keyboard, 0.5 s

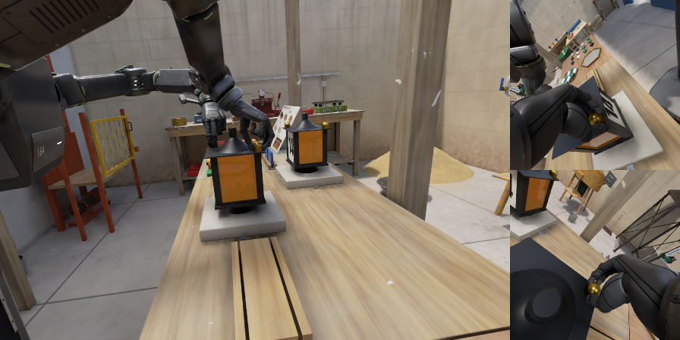R -4 118 628, 0 100 0, 100 0 3, 15, tips 9 26 103, 20 53 104, 6 56 105, -8 36 46, -19 36 42. L -134 118 728, 1 100 0, -26 1 97, 15, tips 11 -26 104, 20 -52 104, 6 -56 105, -9 -36 47, -18 -35 43. Base. Camera 339, -2 28 96, 100 8 0

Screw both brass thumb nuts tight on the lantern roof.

R> a1 r1 s1 x1 thumb -10 -26 11 index 3 11 3 middle 1 15 6 L> d2 x1 thumb 2 26 11 index 2 -11 3 middle 1 -14 6
